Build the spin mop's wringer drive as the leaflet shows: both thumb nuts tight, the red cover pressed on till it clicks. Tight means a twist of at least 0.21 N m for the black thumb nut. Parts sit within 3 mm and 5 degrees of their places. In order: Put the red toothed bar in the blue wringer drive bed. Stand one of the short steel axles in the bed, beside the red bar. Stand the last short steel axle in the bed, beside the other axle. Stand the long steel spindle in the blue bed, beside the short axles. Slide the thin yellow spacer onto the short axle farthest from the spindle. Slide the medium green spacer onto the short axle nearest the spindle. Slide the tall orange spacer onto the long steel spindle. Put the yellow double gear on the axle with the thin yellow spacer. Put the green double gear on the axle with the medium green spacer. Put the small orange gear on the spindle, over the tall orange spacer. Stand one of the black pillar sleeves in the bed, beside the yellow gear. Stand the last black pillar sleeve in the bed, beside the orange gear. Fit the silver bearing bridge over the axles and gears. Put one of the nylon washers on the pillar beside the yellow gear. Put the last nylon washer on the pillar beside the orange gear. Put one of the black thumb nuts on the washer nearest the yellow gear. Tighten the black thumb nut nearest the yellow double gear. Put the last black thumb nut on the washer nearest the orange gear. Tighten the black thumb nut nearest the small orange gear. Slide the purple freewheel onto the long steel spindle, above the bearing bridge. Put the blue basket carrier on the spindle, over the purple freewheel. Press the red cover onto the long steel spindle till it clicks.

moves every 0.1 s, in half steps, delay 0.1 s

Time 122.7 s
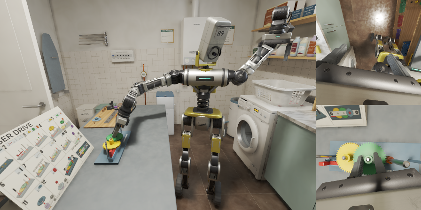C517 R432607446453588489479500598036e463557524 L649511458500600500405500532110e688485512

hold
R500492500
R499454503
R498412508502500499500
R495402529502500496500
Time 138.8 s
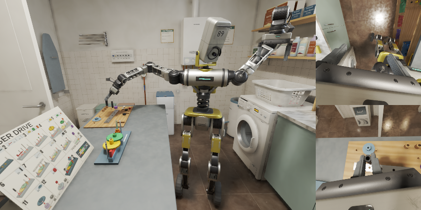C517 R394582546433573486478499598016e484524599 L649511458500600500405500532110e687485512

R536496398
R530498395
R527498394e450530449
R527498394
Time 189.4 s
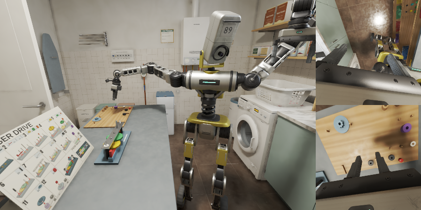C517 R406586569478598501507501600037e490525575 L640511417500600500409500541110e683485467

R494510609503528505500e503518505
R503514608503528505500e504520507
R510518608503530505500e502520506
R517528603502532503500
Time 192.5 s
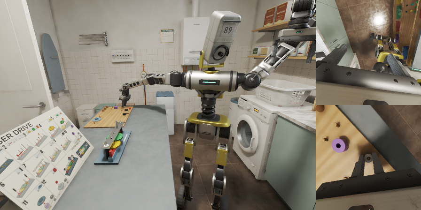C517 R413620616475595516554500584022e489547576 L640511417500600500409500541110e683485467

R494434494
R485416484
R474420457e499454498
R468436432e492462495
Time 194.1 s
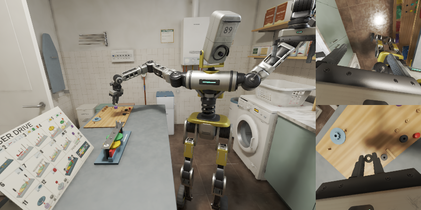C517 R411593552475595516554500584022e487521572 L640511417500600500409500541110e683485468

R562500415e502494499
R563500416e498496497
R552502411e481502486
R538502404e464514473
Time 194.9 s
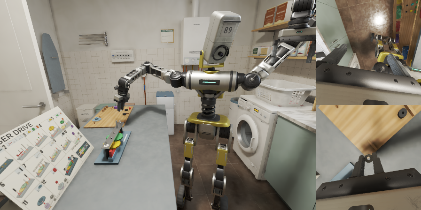C517 R429593512475596516554500584022e478523564 L640511417500600500409500541110e683485468

R516504396
R516506396
R515508409
R511508429
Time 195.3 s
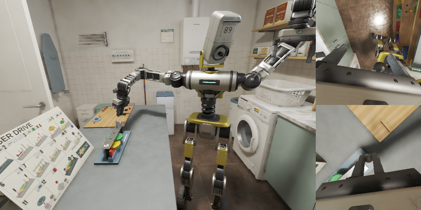C517 R433594489475596516554500584022e466534550 L640511417500600500409500541110e683485468

R506506461
R503502486
hold
hold
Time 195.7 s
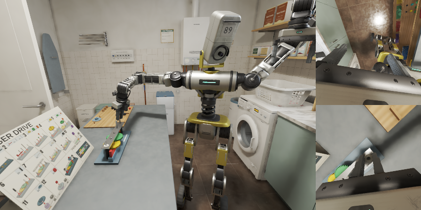C517 R435595480475596516554500584022e462540541 L640511417500600500409500541110e683485467

R500508500
R500514500
R500514500
R500510500
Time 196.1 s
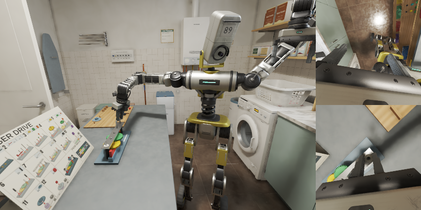C517 R435597480475596516554500584022e462540541 L640511417500600500409500541110e683485467

R500510500
R500512500
R500514500
R500514500
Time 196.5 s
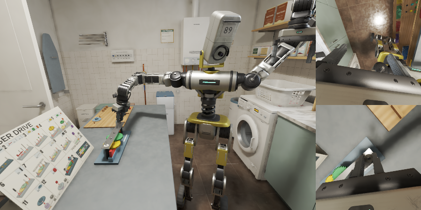C517 R435599480475596516554500584022e462541541 L640511417500600500409500541110e683485467

R500512500
R500508500
hold
hold
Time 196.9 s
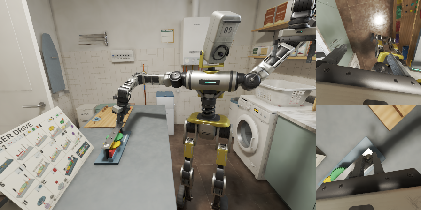C517 R435602480475596516554500584022e462541541 L640511417500600500409500541110e683485467

hold
R500500500500500500520
hold
hold
hold
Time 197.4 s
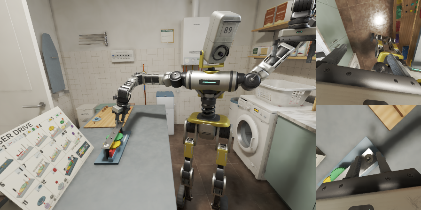C517 R435602480475596516554500584042e462541541 L640511417500600500409500541110e683485467

R499484510500504500500
R498456530499510498500
R494450557495518496500
R491472585493526493500
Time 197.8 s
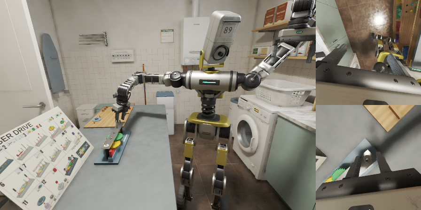C517 R434597482476596517557500582042e463539543 L640511417500600500409500541110e683485467

R488492603495530492500e543452570
R488498606495532492500e548456567
R489498605492534491500e551458560
R488498606491534494500
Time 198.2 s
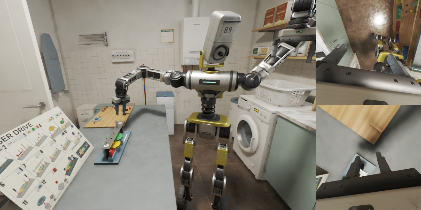C517 R432594502485598516573500569042e472528558 L640511417500600500409500541110e683485467

R486500604491532494500
R486502604491532494500
R486504604491532494500
R488508606492532495500e541496533
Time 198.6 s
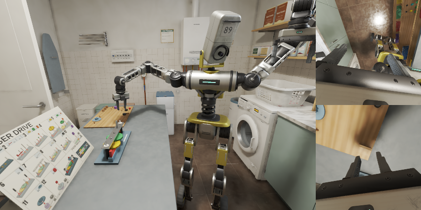C517 R430594525493599512587500549042e483521568 L640511417500600500409500541110e683485467

R486514604491532497500
R483522599491532497500
R483534595492530498500
R484550586492530498500
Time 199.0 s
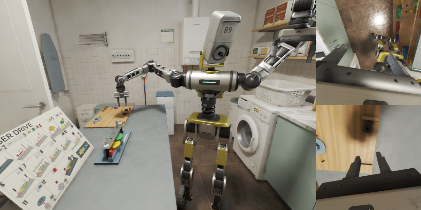C517 R427597548499600505596500526042e490521574 L640511417500600500409500541110e683485467

R490560569493524500500e498532508
R499564539496514500500e497532507
R503550515
R502524503500502500500
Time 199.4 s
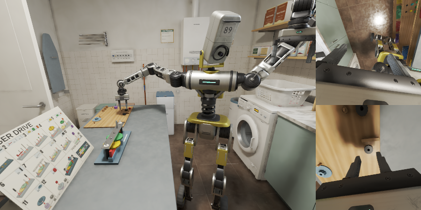C517 R425609562500600500600500509042e490527575 L640511418500600500409500541110e683485467

hold
hold
R499518498
R500536496
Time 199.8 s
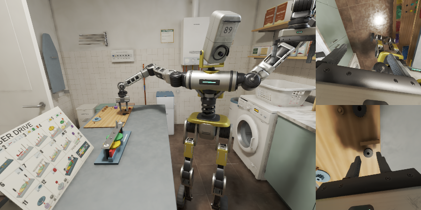C517 R425612562500600500600500508042e489528575 L640511417500600500409500541110e683485467

R500540496
R499532498
R500520500
R500512500
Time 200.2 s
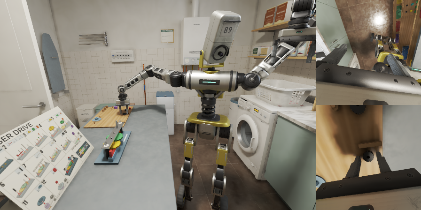C517 R425620562500600500600500508042e487530574 L640511417500600500409500541110e683485467

hold
hold
hold
R500500500500500500460
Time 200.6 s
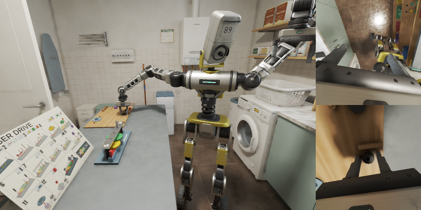C517 R425621562500600500600500509042e486531573 L640511417500600500409500541110e683485467

R500500500500500500460
R500500500500500500467
hold
R500490500
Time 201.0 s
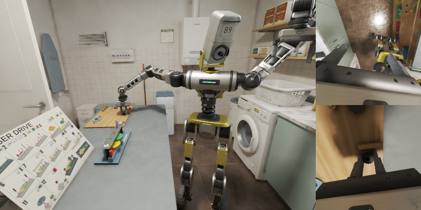C517 R425621562500600500600500509026e486531574 L640511417500600500409500541110e683485467

R500470500
R499444498500490500500e515484509
R496418491500472500500e518480510
R499408472500452500500e516476506
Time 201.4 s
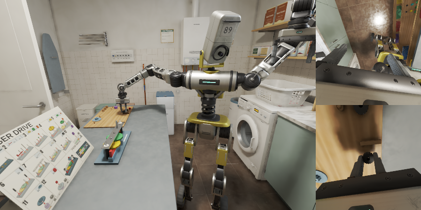C517 R424613562500600500599500514026e488528575 L640511417500600500409500541110e683485468

R504412447500438500500e511476502
R509426425500428500500e501484497
R509442411500422500500e489492490
R506456403499416498500e477500484
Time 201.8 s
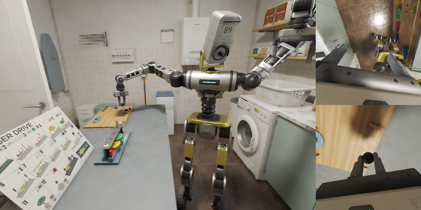C517 R425595549499600500581500558026e491524575 L640511417500600500409500541110e683485468

R506464399499414498500e470506479
R505472397500416500500e465512475
R505480397500416500500
R505486397500416500500
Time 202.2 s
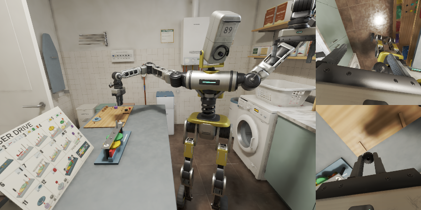C517 R427587527500600500531500595026e485524571 L640511417500600500409500541110e683485468

R506488399500416500500
R507490397499416498500
R505494397499414498500
R505496397500414500500
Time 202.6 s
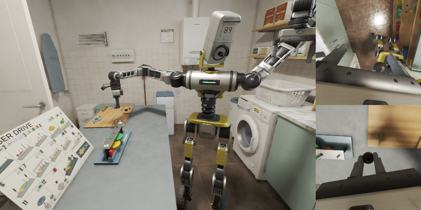C517 R428585505501600500469500595026e475528562 L640511417500600500409500541110e683485468

R506498399498416501500
R506500399498416501500
R506500399500416500500
R506500396500416500500
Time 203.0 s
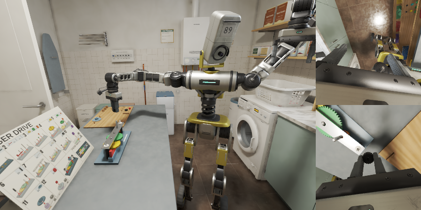C517 R429585483500600500418500557026e465536548 L640511417500600500409500541110e683485467

R506502396500414500500
R505504397498414501500e479528409
R505504397498416501500
R506502399498416501500
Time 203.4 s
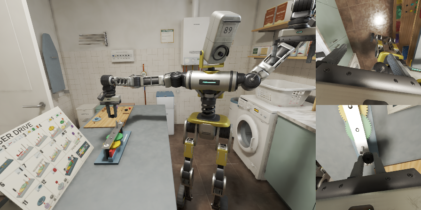C517 R430585461500600500400500498026e459545528 L640511417500600500409500541110e683485468

R507506397500414500500
R506508399500414500500
R505510397498414501500
R505514397498414501500
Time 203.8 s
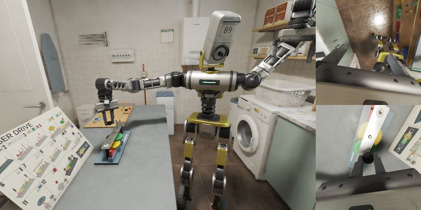C517 R431586439501600500421501439026e458548506 L640511417500600500409500541110e683485468

R506518399498416501500
R505528409498430501500
R504536428499456503500
R501534454499480503500
